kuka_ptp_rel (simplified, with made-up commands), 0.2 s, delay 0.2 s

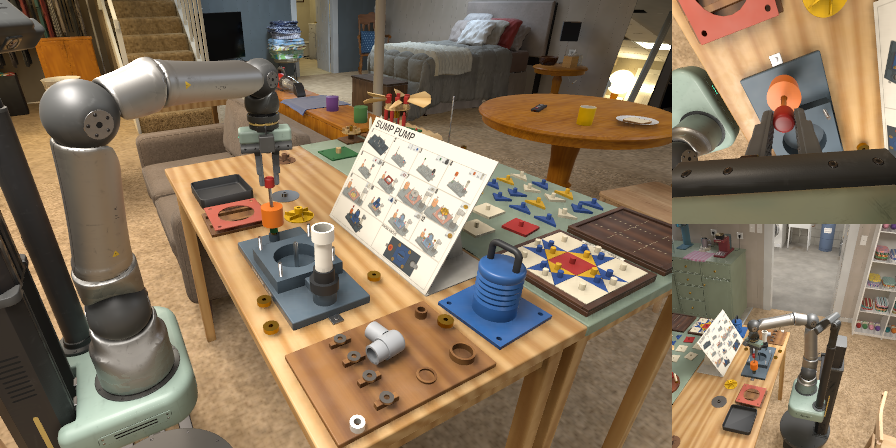R joints 90 10 116 100 -9 85 132, 400 105 181, 0 0 -100, 97 -26 0, 22. Torso joints 294. Base. Camera 105 -767 542, 42 78 -47, 88 -48 -1

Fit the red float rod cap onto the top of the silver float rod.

PTP_REL {A1 -0.14, A2 -0.10, A3 -0.40, A4 1.08, A5 0.04, A6 -1.15, A7 -0.08}
GRIP(0.0)
